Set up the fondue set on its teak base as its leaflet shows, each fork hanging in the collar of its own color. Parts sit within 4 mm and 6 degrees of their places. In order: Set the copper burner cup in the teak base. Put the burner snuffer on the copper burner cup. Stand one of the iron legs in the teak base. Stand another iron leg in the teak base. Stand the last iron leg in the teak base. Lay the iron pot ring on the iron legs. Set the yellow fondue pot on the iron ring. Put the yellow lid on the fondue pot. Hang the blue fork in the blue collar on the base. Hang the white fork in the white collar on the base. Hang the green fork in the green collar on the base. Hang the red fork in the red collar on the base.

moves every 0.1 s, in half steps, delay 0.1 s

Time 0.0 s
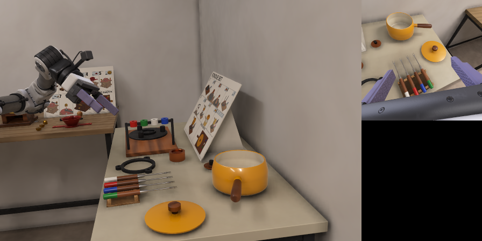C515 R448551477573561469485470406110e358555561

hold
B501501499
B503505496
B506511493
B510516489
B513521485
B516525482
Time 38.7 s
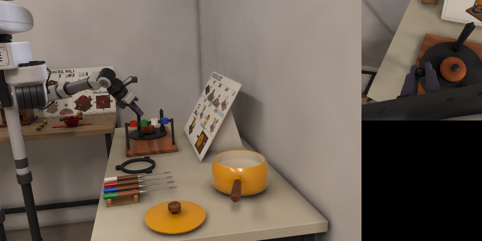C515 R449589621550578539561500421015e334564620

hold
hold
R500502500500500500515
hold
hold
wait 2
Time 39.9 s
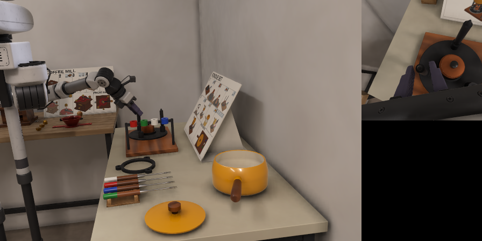C515 R447586620550578539561500421030e333563620

R543464515500514497500
R575484531500520497500
R597496541502522496500
R602500542502524496500
R602500542502524496500
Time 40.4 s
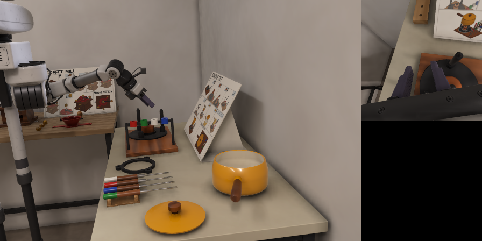C515 R464579626557576531548499412036e342559623

R603498544502524496500
R603500544502524496500
R601500545503524494500
R600500544503524494500
R600500544502522496500
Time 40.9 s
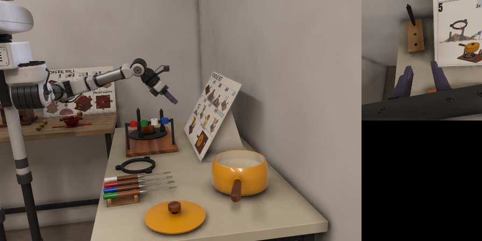C515 R494579639566573516525499403036e367558627

R602502542500522494500
R602506542502524493500
R600512544503524494500
R599514545502522496500
R586512538502520496500
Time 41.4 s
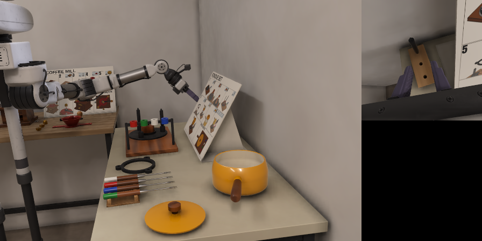C515 R520581650571571502504499400036e394557622

R565510527503516497500
R539506519503508497500
R517504509
hold
R500500500500500500500
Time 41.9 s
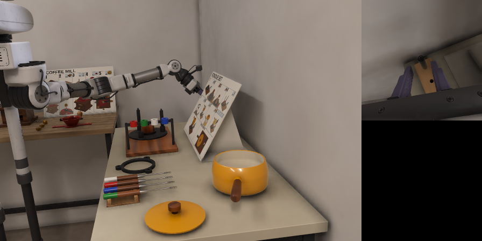C515 R530583654572570497496500400036e407555617

hold
hold
R514518501
R530534500
R538544497
R537542499
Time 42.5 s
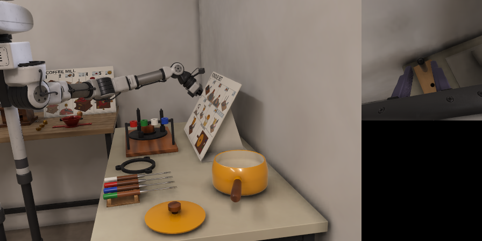C515 R535589654572570497496500400036e413556614

R531534498
R523526498
R513514499
hold
R500500500
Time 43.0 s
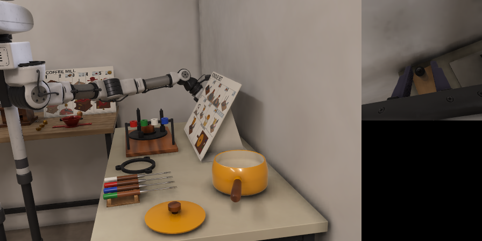C515 R540595654571570497496500400036e421556608

R499500501500500500471
hold
hold
hold
hold
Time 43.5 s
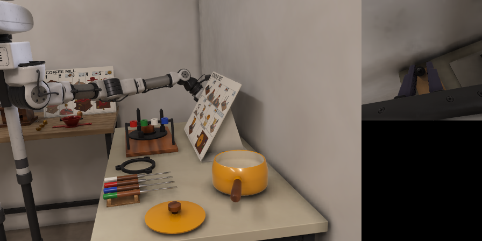C515 R540595654571570497496500400015e421556608

hold
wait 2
R500476500
R497450500
R489432500
R476426500500502500500
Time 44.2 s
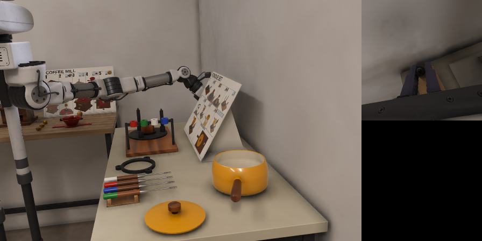C515 R540590654571570497496500400015e420554609

R456420502
R439416505499504499500
R428416504
R425418501500504500500
R421422494500506500500
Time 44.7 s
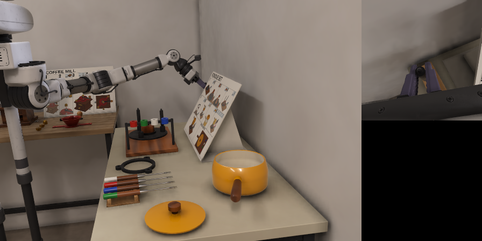C515 R525566655572569496494500400015e402547620

R417430484499506501500
R412446472499506501500
R408464457
R408482444500504500500
R409494437500506500500
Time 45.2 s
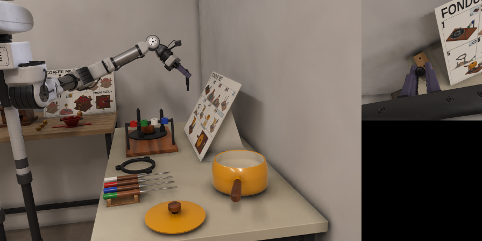C515 R502552648572569493490500400015e377546627

R409500434497506500500e412534505
R409500434497506500500
R411500433
R411502433499504501500
R414508430499506501500
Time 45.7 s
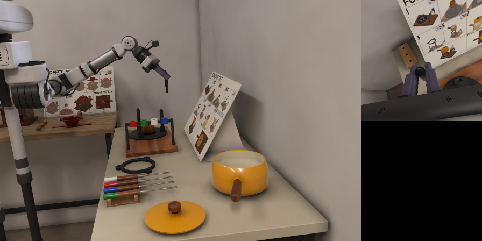C515 R478551630572569491487500401015e354553626

R421518426499506501500
R432534424499506501500
R445552420
R459566420500504500500
R472574422500506500500
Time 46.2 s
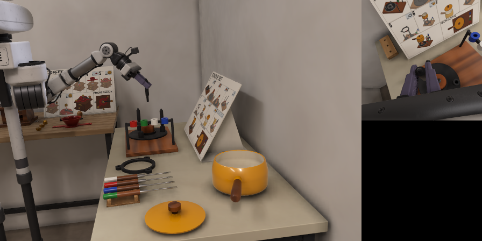C515 R460560610571570488483500401015e338563621

R479576424
R480574428497504500500
R485558443
R490540460500504500500
R495520480
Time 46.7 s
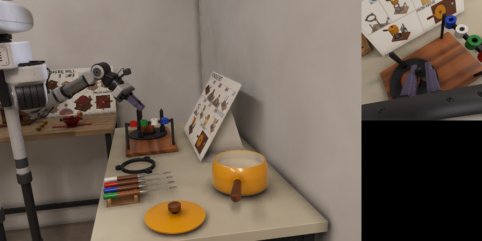C515 R455577593571569485480500402015e332574616

R497506494
hold
hold
R500512500
R500524500
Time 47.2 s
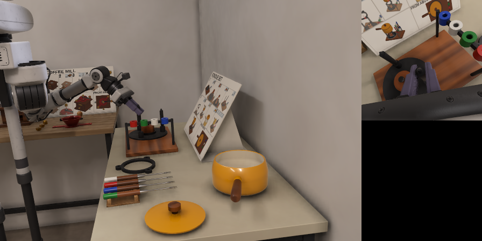C515 R455581591570569485479500402015e332576615

R500526500
R501522501
R500522500
R500522500
R500520500
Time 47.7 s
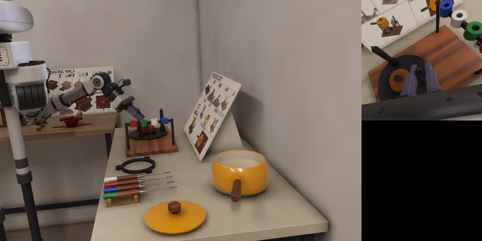C515 R455587591570569485479500402015e331579613

R500518500
hold
R500504500
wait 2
R500502500499500501515
hold
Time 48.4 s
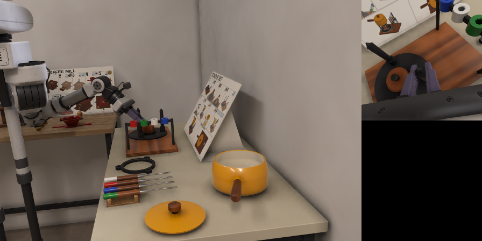C515 R455590591570569485479500402015e330581612

hold
hold
hold
hold
R491490502
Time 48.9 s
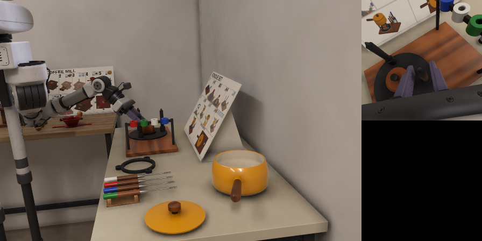C515 R455590591570570484479499402030e330581612

R479470506
R469446507501498501495e484474504
R467424503501496504500
R478410496501494507500
R491402490500492508500
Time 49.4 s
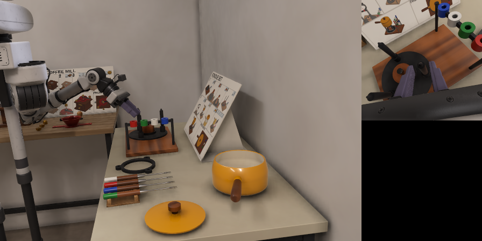C515 R448576592569571486481500402030e328571615

R500402476500490511500
R505408458499490514500
R508428435499488514500
R511456414499488514500
R513480401499490514500
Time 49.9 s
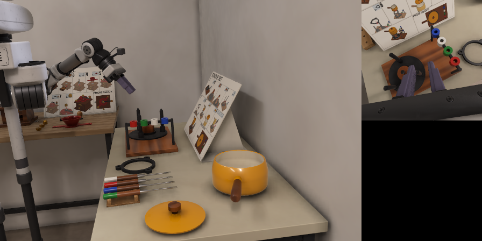C515 R449554583562578491489498401025e339547623

R514494397500490511500
R513500396500490511500
R512502394500490511500
R512504394500490511500
R513508396500490511500e626422463
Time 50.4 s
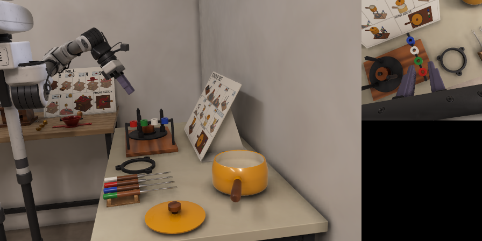C515 R452552554553585497499497400025e364520624

R513520399498490513500e649466461
R512540407499490514500e664512460
R512562418499490514500e649528455
R507580431500490511500e615516451
R504590442500490511500
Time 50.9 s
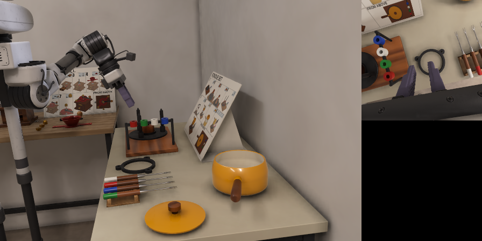C515 R456563526540591502510497401025e408513611

R502596449500490511500
R503598453500490511500
R503596453500490511500
R503582459500492511500
R501560469500494508500
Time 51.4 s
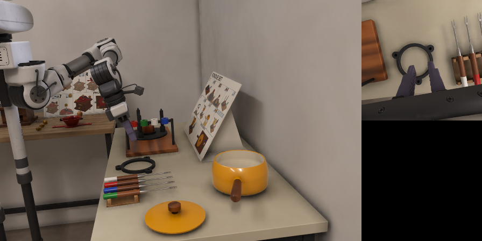C515 R457586514531595505519499402025e425516600

R501536483498496504500
R499514493
hold
R500500500
hold
